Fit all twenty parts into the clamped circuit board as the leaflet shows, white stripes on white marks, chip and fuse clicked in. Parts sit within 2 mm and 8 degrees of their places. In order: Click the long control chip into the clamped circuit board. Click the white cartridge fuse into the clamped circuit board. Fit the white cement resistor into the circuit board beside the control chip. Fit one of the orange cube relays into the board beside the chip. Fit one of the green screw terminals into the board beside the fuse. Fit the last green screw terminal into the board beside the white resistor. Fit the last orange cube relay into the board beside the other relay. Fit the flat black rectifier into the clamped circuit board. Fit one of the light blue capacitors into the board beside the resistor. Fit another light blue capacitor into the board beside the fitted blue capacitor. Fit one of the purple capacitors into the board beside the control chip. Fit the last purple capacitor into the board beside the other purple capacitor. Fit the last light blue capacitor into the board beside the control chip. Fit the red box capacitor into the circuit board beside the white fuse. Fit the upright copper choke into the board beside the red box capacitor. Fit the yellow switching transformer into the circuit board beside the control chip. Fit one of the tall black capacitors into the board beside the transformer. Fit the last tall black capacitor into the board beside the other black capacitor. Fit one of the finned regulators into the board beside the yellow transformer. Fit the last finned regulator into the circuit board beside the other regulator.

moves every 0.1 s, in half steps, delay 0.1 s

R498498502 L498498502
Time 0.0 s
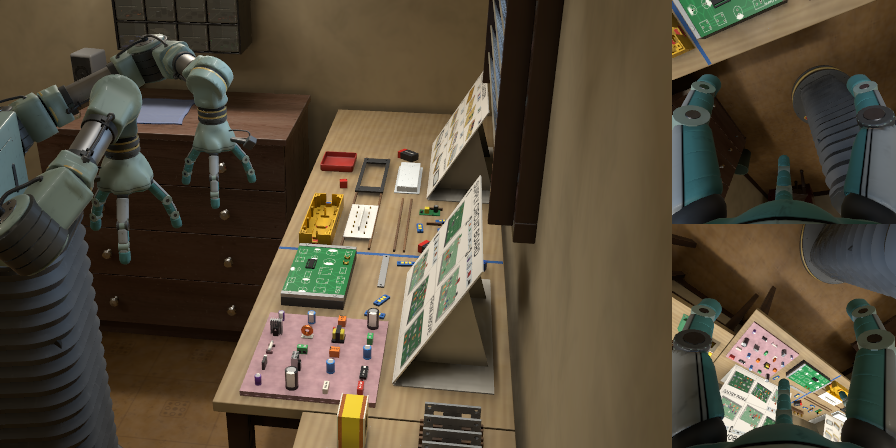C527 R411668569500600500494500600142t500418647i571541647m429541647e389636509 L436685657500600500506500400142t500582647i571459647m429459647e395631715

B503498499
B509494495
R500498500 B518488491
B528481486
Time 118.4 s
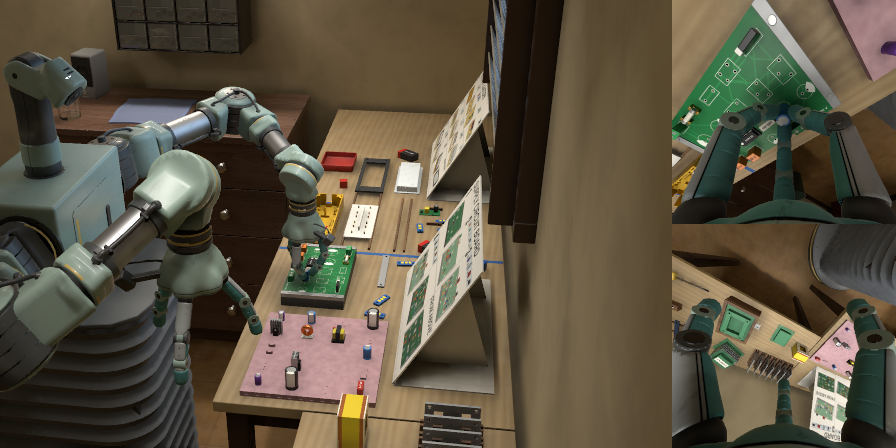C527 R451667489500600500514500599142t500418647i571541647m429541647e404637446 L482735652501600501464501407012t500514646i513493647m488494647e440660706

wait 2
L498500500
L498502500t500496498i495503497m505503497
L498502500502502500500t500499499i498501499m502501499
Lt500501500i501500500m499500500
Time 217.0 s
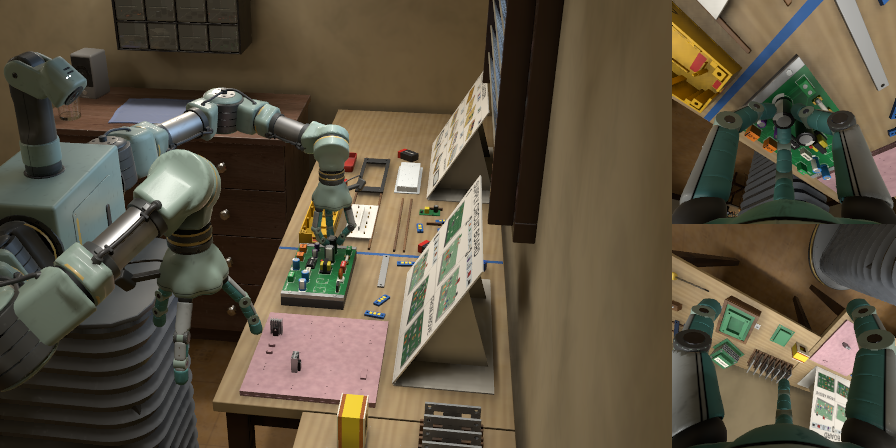C527 R451667489500600500514500599142t500418647i571541647m429541647e404637446 L497733685500600500594500465020t500518647i516491647m484491647e432662712

Lt500502500i502499500m498499500
Lt500503500i502499500m498499500
Lm498499500
Lt500501500i501499500
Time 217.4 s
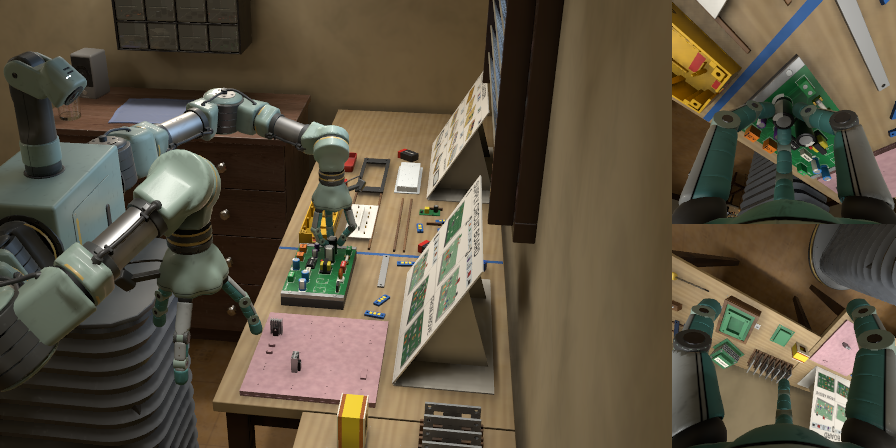C527 R451667489500600500514500599142t500418647i571541647m429541647e404637446 L497733685500600500594500465026t500521647i518489647m481490647e432662712

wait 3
L498488500
L498476500m501500500
L498462498
L496454492500504500500
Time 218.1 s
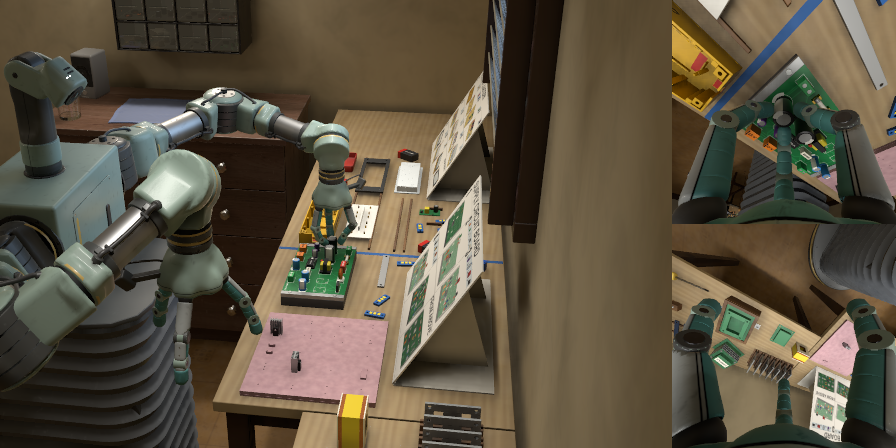C527 R451667489500600500514500599142t500418647i571541647m429541647e404637446 L497731685500600500594500465027t500521647i518489647m481490647e432661712

L486462469500510500500
L475474437500520500500t500499499i499501499m502501499
L458488394500532500500t500496498i495504497m506503497
L446494363500542500500t500499500i500501500m501501500e533490478
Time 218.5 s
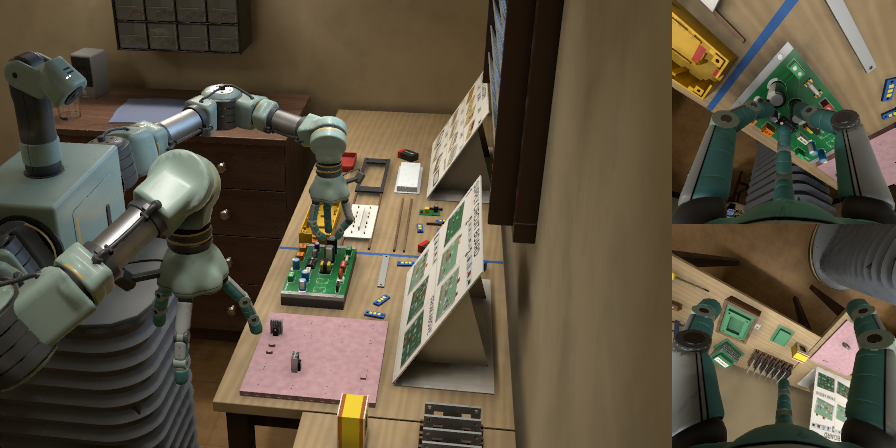C527 R451667489500600500514500599142t500418647i571541647m429541647e404637446 L494726676500600500590500457023t500520646i517490646m484491646e433659711

L437498341500548500500t500498500i497502499m504502499e550488465
L433498331500552500500t500497499i495502498m505503498
L433496329500552500500t500500501i500500501m499499501
L431498330500554500500m497498501
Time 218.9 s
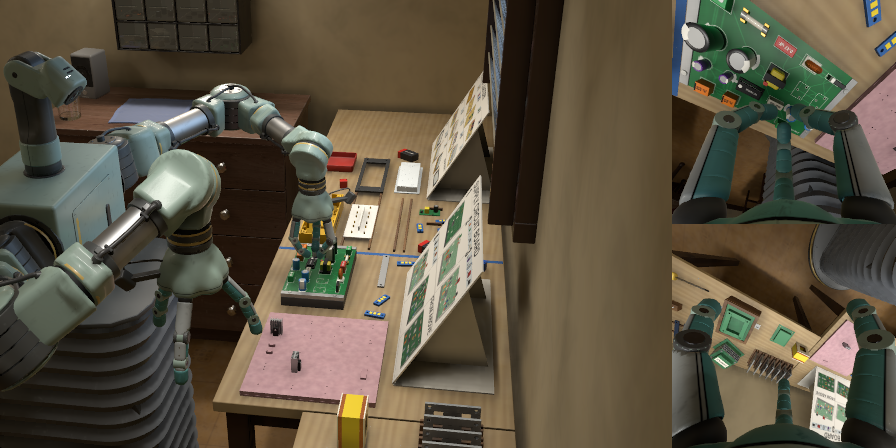C527 R451667489500600500514500599142t500418647i571541647m429541647e404637445 L484726650500600500575500433015t500517645i514492645m488493645e441658706

L433502329498554500500t500502501i503498502
L433508331498552502500
L435524339498550502500
L442536353498546502500
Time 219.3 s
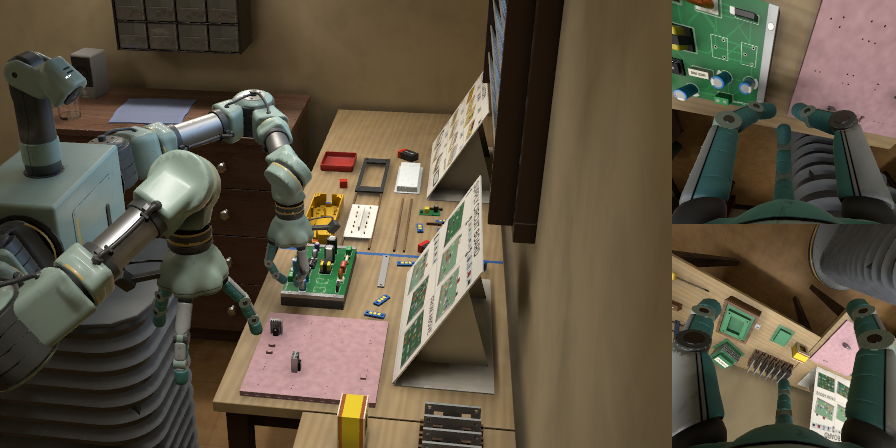C527 R451667489500600500514500599142t500418647i571541647m429541647e404637445 L475727626500600500555500416021t500519647i516490647m484491646e452657695

L454538388498534500500
L470530428498522500500
L482518465
L491508486
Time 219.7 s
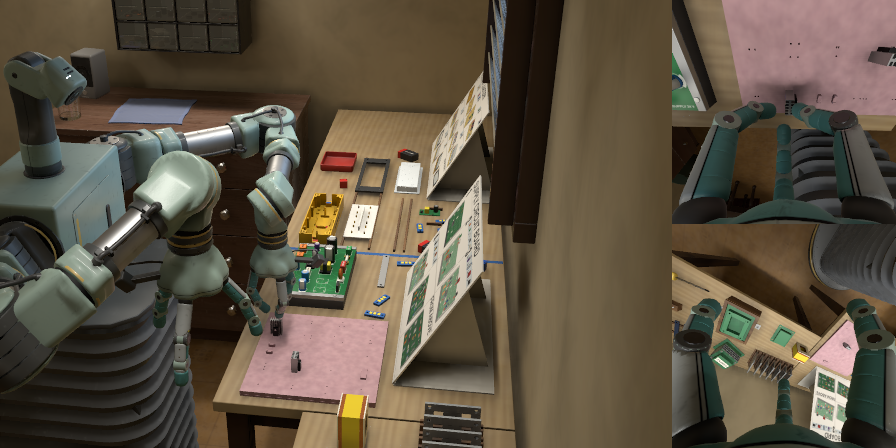C527 R451667488500600500514500599142t500418647i571541647m429541647e404637445 L468732608500600500538500408022t500519647i516490647m484490646e464661678

L496502498500502500500
hold
hold
hold
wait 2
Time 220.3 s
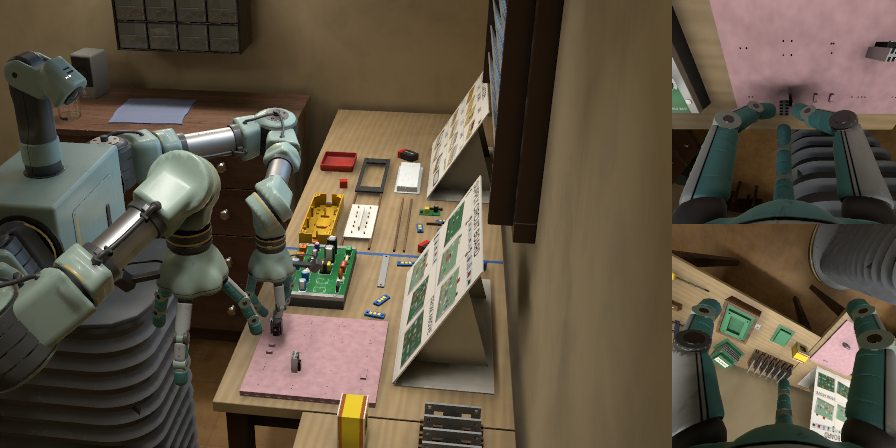C527 R451667489500600500514500599142t500418647i571541647m429541647e404637445 L467733608500600500537500407022t500519647i516490647m484490646e465662677

hold
L498498504
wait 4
L498500500
L498502500
L498508500
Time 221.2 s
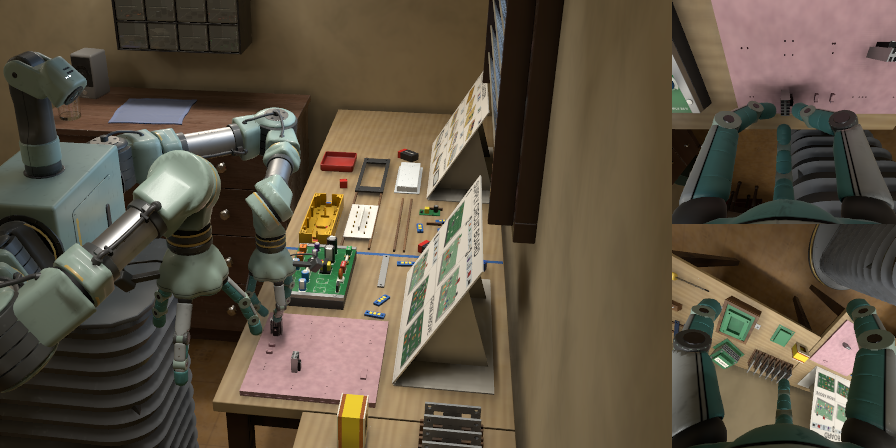C527 R451667489500600500514500599142t500418647i571541647m429541647e404637445 L467733608500600500537500407022t500519646i516490647m484490646e465662677

L498516502
L498520502
L498522502
L500516500
